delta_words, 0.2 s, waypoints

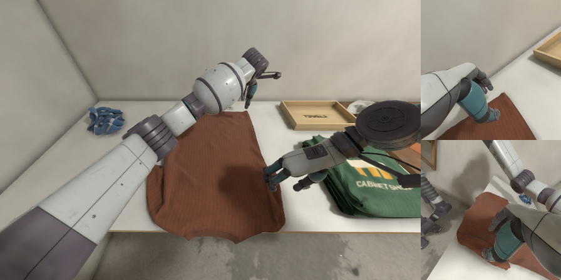R 224 401 208, -4 100 0, -100 -3 8, 52, tips 21 22 153, 30 94 155, 6 94 155. L 191 398 689, 0 100 2, -11 2 -99, 56, tips 22 -20 153, 30 -96 155, 6 -96 154. Base. Head 0 45. Camera 505, 0 71 71, 100 0 0

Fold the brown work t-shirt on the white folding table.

R left 4 down 23 near 6 tipaway 1 ccw 3 open 1t500500500i500500500m500500500 L right 12 down 26 away 10 ccw 1 close 1t500500500i500500500 B500500500
